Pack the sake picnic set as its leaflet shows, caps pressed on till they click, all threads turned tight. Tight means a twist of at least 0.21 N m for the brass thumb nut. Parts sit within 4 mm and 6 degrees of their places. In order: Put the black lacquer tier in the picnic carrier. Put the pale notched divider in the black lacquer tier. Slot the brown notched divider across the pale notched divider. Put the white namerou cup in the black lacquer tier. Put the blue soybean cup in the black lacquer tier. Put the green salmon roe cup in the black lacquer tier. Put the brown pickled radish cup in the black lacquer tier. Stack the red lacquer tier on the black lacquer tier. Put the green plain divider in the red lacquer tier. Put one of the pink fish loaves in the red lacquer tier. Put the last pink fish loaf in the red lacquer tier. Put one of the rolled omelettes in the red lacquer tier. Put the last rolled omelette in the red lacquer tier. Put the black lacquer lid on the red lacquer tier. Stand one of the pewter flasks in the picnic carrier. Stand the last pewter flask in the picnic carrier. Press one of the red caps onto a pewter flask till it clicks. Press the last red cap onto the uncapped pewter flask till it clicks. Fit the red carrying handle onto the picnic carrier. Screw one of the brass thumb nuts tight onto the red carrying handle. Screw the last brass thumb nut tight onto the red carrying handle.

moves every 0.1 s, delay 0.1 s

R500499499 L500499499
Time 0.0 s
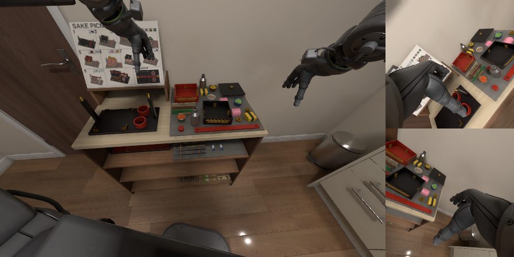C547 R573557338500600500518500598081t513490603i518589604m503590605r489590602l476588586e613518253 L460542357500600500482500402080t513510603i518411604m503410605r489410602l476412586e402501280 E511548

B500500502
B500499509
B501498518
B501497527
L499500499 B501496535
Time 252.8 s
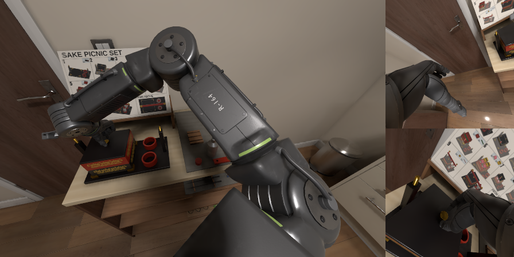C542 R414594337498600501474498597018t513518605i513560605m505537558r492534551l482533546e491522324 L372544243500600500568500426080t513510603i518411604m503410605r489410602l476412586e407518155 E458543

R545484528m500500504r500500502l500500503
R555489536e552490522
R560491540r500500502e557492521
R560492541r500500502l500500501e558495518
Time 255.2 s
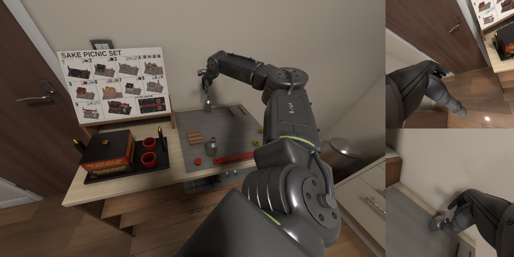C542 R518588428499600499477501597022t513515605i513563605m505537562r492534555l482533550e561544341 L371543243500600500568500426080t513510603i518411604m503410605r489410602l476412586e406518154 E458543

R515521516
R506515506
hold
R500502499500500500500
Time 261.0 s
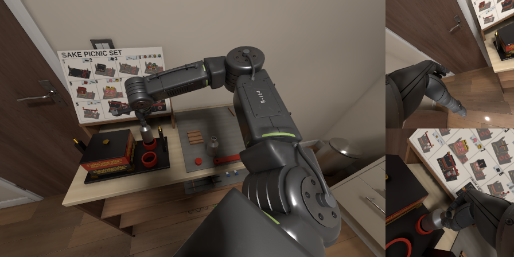C542 R445590356500600500454500589009t513524604i513553605m506538552r492535547l482535543e532532343 L372543243500600500568500426080t513510603i518411604m503410605r489410602l476412586e406518154 E458543

hold
hold
R501499500
hold
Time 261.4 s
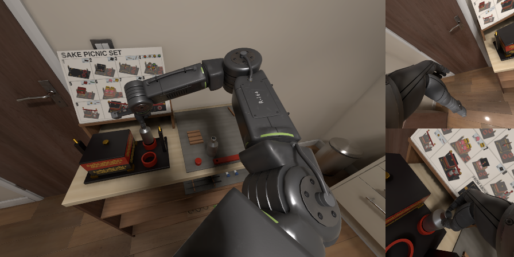C542 R445591355500600500453500588009t513524604i513553605m506538552r492535547l482535543e531533344 L371543243500600500568500426080t513510603i518411604m503410605r489410602l476412586e406518154 E458543

hold
hold
hold
R502499500
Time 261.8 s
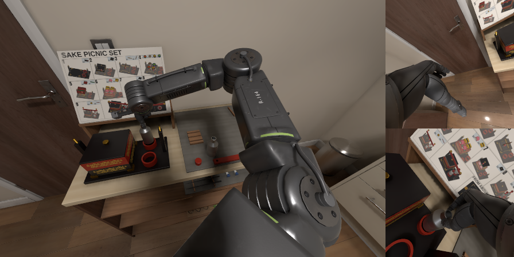C542 R445592355500600500453500588009t513524604i513553605m506538552r492535547l482535543e531533344 L371543243500600500568500426080t513510603i518411604m503410605r489410602l476412586e406518154 E458543

hold
hold
R502499500
hold
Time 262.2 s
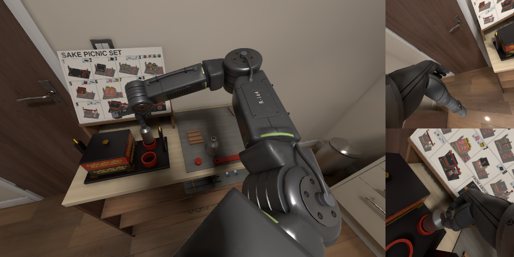C542 R445592356500600500453500588009t513524604i513553605m506538552r492535547l482535543e531533344 L371543243500600500568500426080t513510603i518411604m503410605r489410602l476412586e406518154 E458543

hold
hold
R501500500
R501502500499500501500
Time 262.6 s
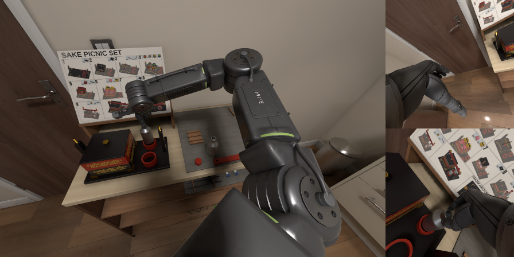C542 R445592356500600500453500588009t513524604i513553605m506538552r492535547l482535543e531533344 L371543243500600500568500426080t513510603i518411604m503410605r489410602l476412586e406518154 E458543

R501504501
R501505500
R501505500
R502506500
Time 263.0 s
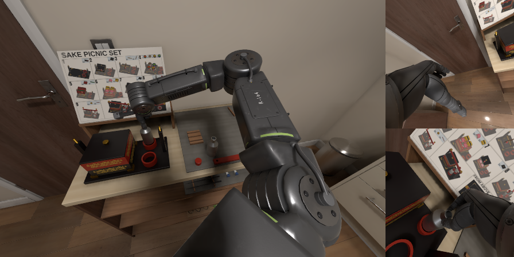C542 R445593356499600499453501588009t513524604i513553605m506538552r492535547l482535543e531534344 L371543243500600500568500426080t513510603i518411604m503410605r489410602l476412586e406518154 E458543

R502506500
R501506500
R501505499500500501500
R501505499
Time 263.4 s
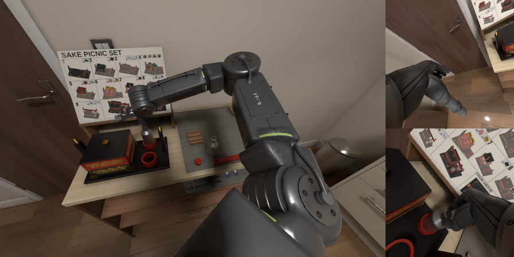C542 R445596356499600499453501588009t513524604i513553605m506538552r492535547l482535543e531535344 L371543243500600500568500426080t513510603i518411604m503410605r489410602l476412586e406518154 E458543

R501505499
R501506500
R501506500
R501506499
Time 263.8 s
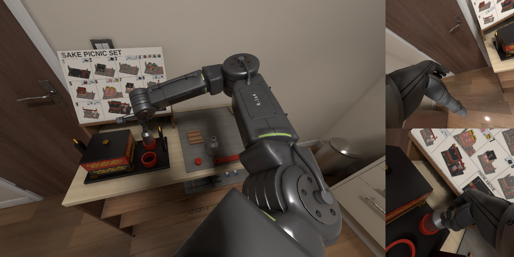C542 R445598356498600499453500588009t513524604i513553605m506538552r492535547l482535543e531536345 L371543243500600500568500426080t513510603i518411604m503410605r489410602l476412586e406518154 E458543

R501505499
R501505499
R501504500
hold
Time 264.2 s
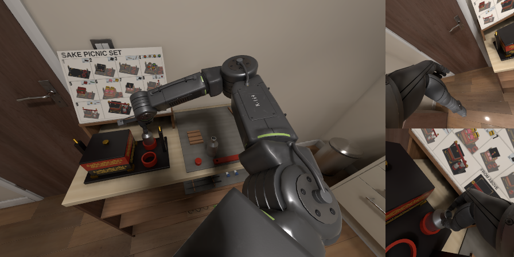C542 R445600356498600499453501588009t513524604i513553605m506538552r492535547l482535543e531538345 L371543243500600500568500426080t513510603i518411604m503410605r489410602l476412586e406518154 E458543

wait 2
Rt500508498i501493498
Rt499500500i500499500
Rt500499500i500501500
Rt500498500i500502500
Rt500498500i500502500
Rt500498500i500503500
